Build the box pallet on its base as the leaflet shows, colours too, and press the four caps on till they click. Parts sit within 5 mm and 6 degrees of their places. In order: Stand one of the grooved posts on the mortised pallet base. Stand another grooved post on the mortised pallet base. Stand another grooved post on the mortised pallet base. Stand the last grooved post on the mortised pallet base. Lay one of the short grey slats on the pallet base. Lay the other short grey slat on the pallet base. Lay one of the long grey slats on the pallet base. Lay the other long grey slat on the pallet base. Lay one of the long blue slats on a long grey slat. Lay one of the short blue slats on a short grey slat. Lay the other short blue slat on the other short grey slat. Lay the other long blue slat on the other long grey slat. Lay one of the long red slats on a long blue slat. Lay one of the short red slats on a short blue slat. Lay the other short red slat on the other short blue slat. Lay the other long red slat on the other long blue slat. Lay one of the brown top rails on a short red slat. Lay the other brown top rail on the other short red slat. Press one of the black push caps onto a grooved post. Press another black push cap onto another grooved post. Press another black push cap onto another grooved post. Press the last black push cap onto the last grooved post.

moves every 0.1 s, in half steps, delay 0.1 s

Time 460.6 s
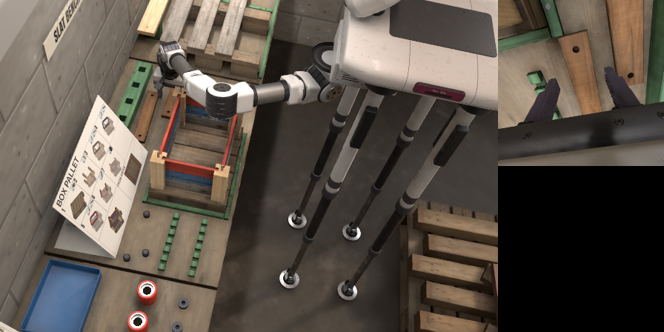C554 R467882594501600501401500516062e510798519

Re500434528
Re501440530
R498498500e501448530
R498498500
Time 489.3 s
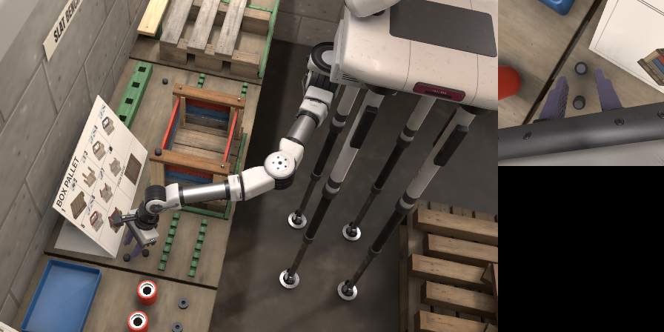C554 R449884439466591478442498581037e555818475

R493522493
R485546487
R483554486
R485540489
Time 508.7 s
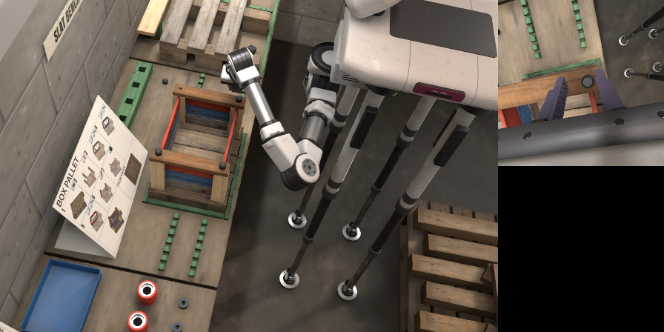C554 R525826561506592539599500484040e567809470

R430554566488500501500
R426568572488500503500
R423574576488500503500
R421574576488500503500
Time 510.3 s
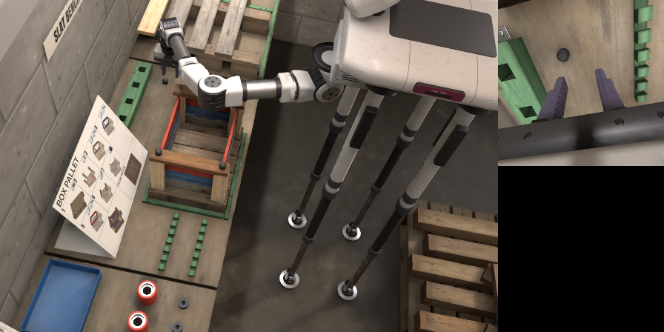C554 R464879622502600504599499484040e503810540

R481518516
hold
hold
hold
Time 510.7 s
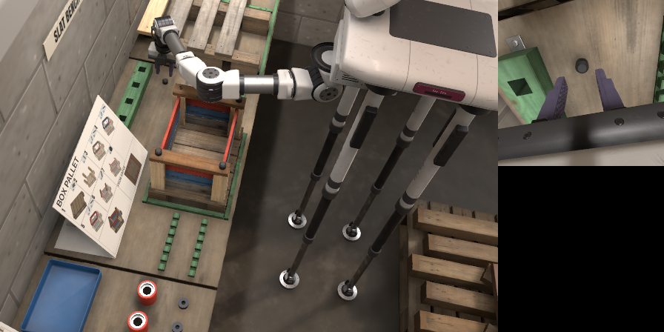C554 R459883627500600501599500484040e502812548

hold
R500526500
R502550500
R502558502
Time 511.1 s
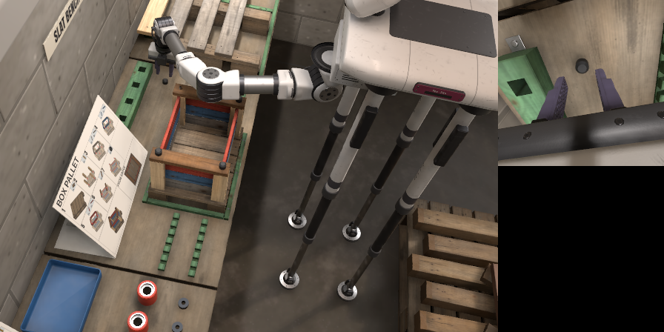C554 R459885627500600501599500484040e502813548

R502546502
R502526500
R500508498
R498500498500500500500
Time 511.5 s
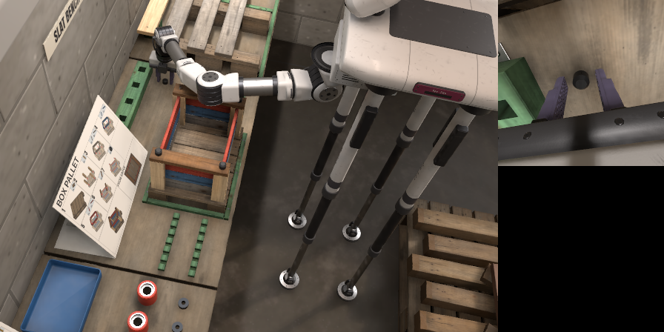C554 R459895627500600501599500484040e503818550

hold
R500500500500500500460
hold
hold
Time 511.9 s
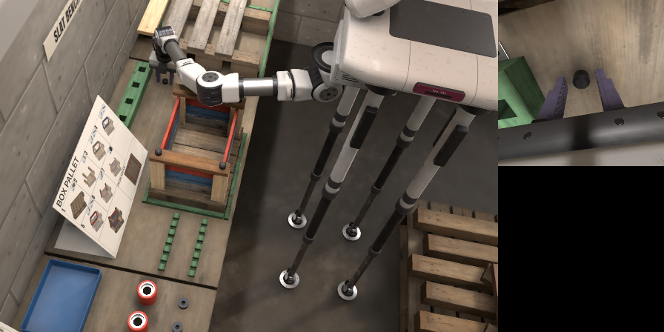C554 R459895627500600501599500484040e503818549

hold
hold
hold
R500496500
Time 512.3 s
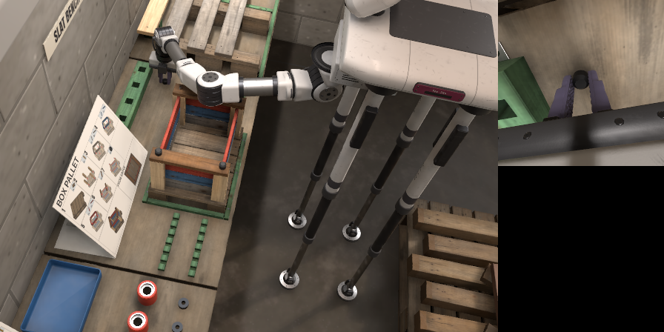C554 R459895627500600501599500484021e503818549

R500474498
R503448492
R508422473
R514408453
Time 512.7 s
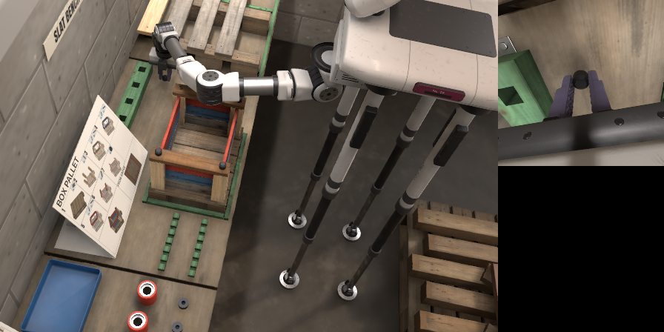C554 R460888626500600501599500484021e503815548

R515398439
R518394435e516448429
R520392433e520452431
R520394433
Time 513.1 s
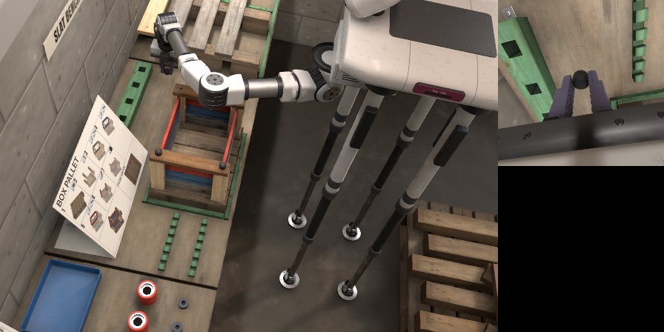C554 R463866613499600501599501484021e504804534

R520396431
R520400429
R523408420
R524418408
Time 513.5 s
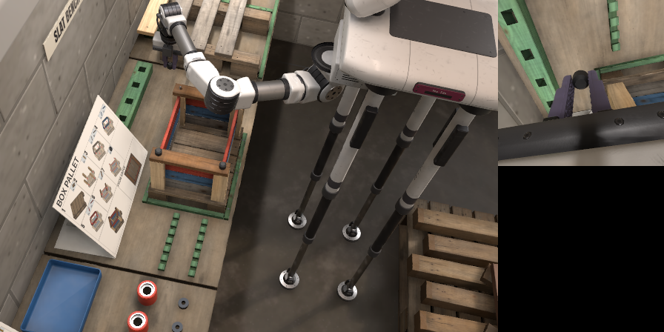C554 R467845598499600501599501484021e510793521

R527434398
R530450390
R532470390
R529484398
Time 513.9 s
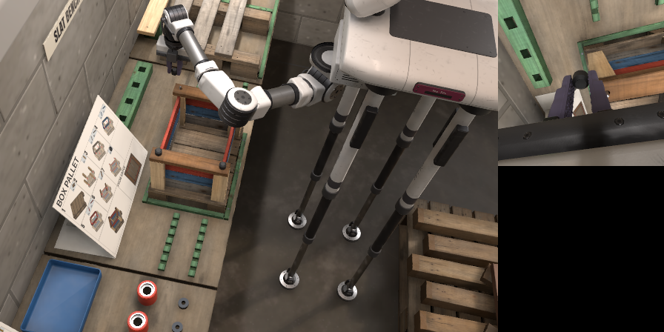C554 R473832577499600501599501484021e521787504

R523494422
R515498445
R508500473
hold
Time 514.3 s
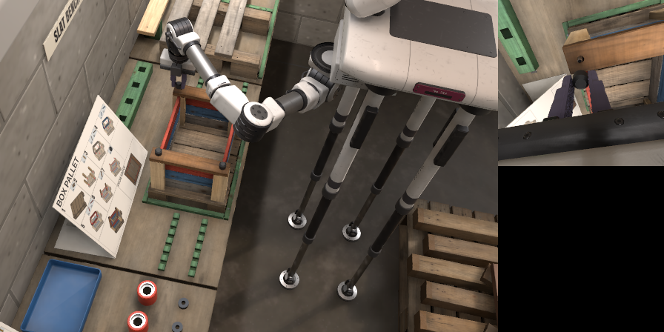C554 R477831562500600500599501484021e532787492

hold
hold
R501506514
R504512528
R504518528
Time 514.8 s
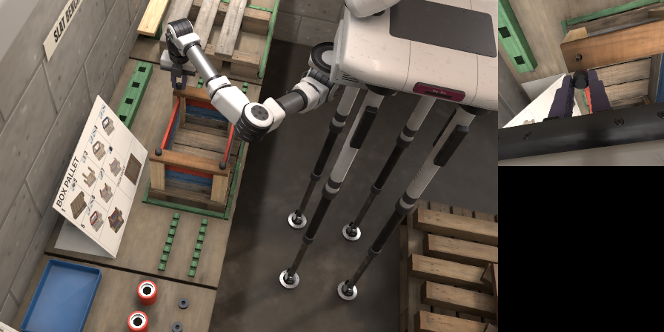C554 R477831562500600500599500484021e532787492

R502520518
R501518506
R502516502
R500510500
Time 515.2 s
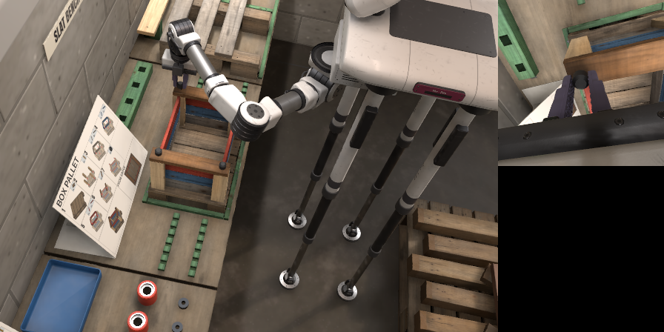C554 R478835567500600500599500484021e530788493

hold
hold
hold
R500510500
R500520500
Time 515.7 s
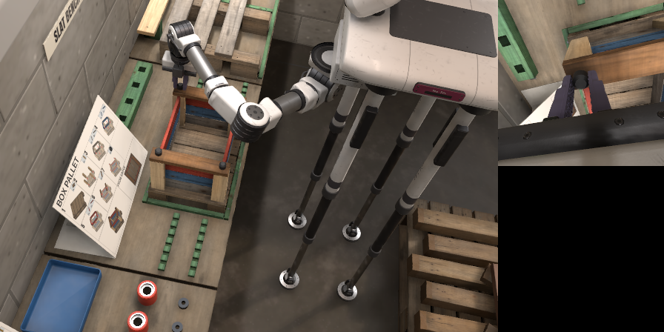C554 R478836567500600500599500484021e530789493

R500526500
R498532500
R500534500
hold
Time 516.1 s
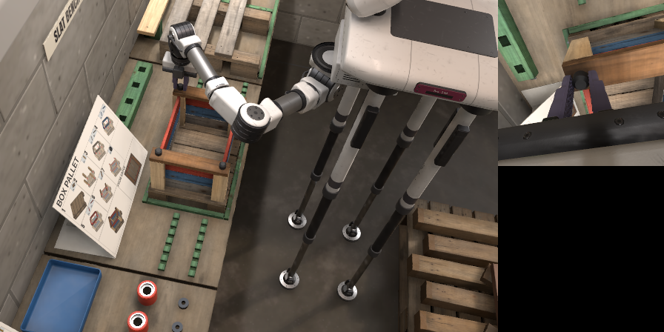C554 R478838567499600501599501484022e530790493

hold
R498508500
R498494500
R500492500
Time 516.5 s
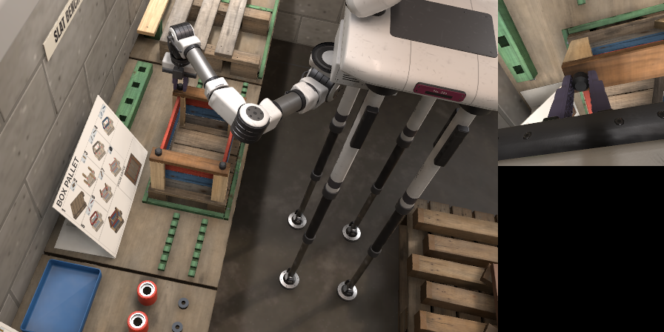C554 R478838567500600500599500484021e530790493

hold
R500492500
hold
hold
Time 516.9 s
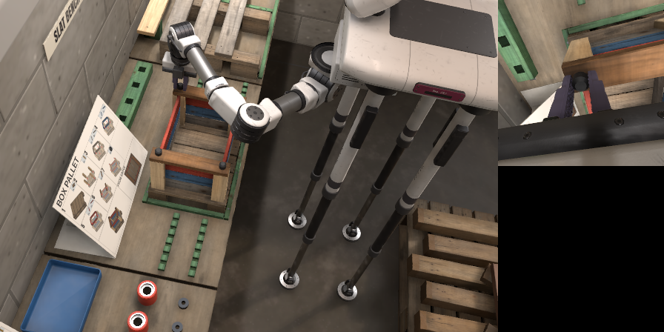C554 R478837567500600501599500484021e530789493

hold
R500504500
R500508500
R500508500
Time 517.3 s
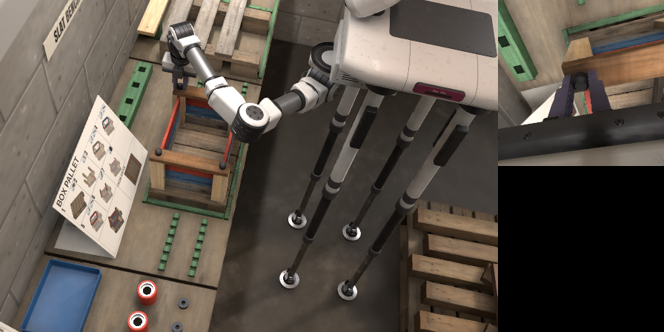C554 R478838567500600500599500484021e530789493

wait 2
R500504500500500500540
R500504500500500500540
R500504500500500500540
R500504500500500500540
R500504500500500500540
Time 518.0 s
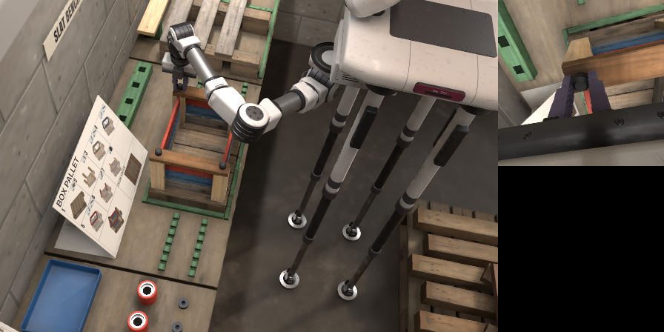C554 R478838567500600500599500484027e530790493

R500504500500500500540
R502504500500500498540
R502506500500500500540
R500504500500500500540
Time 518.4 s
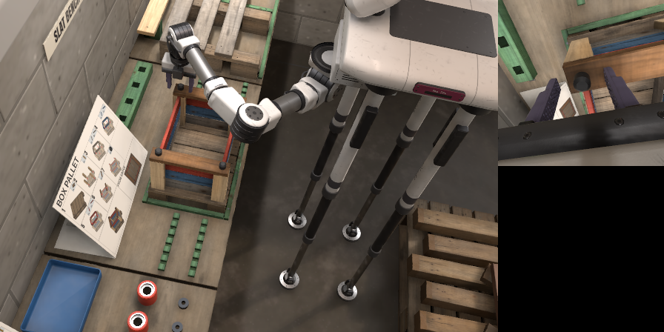C554 R478838567500600501599500484063e530790493

R502506498498500500540
R500506500
hold
hold
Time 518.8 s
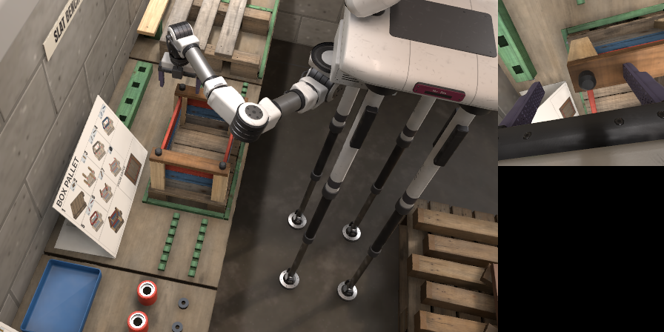C554 R478838567501600500599499484109e529789493

hold
R502492500
R502466500
R505436490
R512414473e523472486
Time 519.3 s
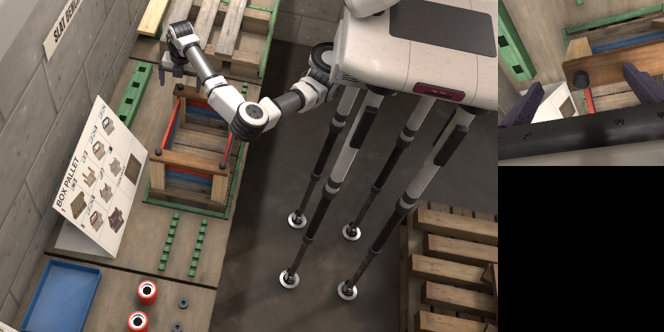C554 R478835567501600500599499484110e530788494

R522408456e538460479
R527410446e556438475
R524424450500500500500e556440479
R519446464e539464485
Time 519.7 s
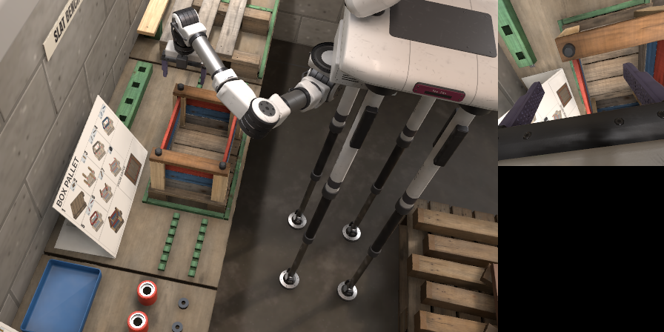C554 R482817558500600500599500484110e537779490

R510470479
R503488490
hold
hold
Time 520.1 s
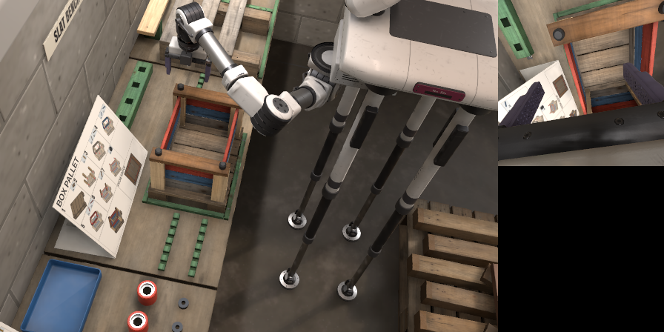C554 R484809553500600500599500484110e543774488

hold
hold
hold
hold
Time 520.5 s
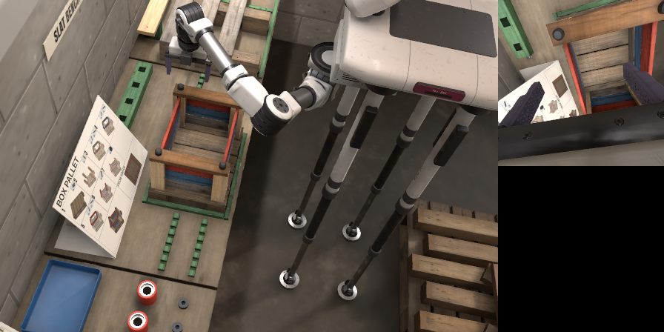C554 R484809553500600500599500484110e543774488

hold
hold
hold
hold
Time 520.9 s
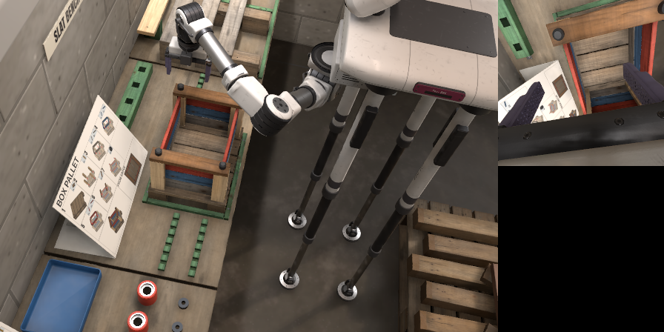C554 R484809553500600500599500484110e543774488

done
